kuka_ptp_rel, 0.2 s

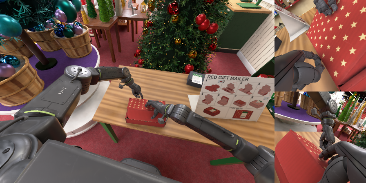R joints 40 38 -72 117 35 -45 45, 416 23 139, -8 36 -93, 79 59 16, 69, tips 13 2 105, 18 80 106, 3 85 106, -11 80 102, -23 81 89. L joints 74 27 -111 52 138 -55 -78, 546 145 66, -19 3 -98, -11 99 5, 0, tips 27 -65 79, 24 -92 102, 5 -34 54, -8 -32 49, -19 -32 46. Torso joints 800. Base. Head 15 52. Camera 127 19 683, 60 16 -78, 26 -97 0

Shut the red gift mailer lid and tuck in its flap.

R: PTP_REL {A1 -2.18, A2 0.92, A3 0.63, A4 -1.19, A5 -1.35, A6 6.77, A7 -1.19}
R: GRIP(49.8)
R: SET_thumb({thumb_x -0.2, thumb_y -1.3, thumb_z -0.6})
